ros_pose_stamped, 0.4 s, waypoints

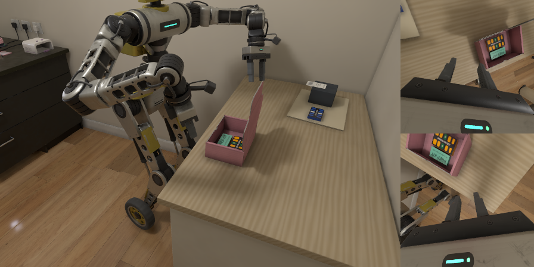R 447 -314 177, 6 32 -94, 81 -57 -15, 30. L 457 109 202, 27 -24 -93, -34 -93 14, 51. Base. Camera 831 -833 600, -46 69 -56, 82 57 2
right_pose: {position: {x: 0.4471, y: -0.3138, z: 0.1771}, orientation: {x: -0.881, y: -0.441, z: -0.102, w: 0.133}}
right_gripper: {position: 0.0299}
left_pose: {position: {x: 0.4573, y: 0.1093, z: 0.2022}, orientation: {x: 0.969, y: -0.160, z: 0.158, w: 0.099}}
left_gripper: {position: 0.0506}
base: {forward: 0.0000, left: 0.0000, turn_left: 0.000}

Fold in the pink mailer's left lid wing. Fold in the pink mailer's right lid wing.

right_pose: {position: {x: 0.5114, y: -0.2812, z: 0.1800}, orientation: {x: -0.767, y: -0.599, z: -0.140, w: 0.182}}
left_pose: {position: {x: 0.4822, y: 0.0989, z: 0.1948}, orientation: {x: 0.895, y: -0.377, z: 0.192, w: 0.141}}
left_gripper: {position: 0.0386}
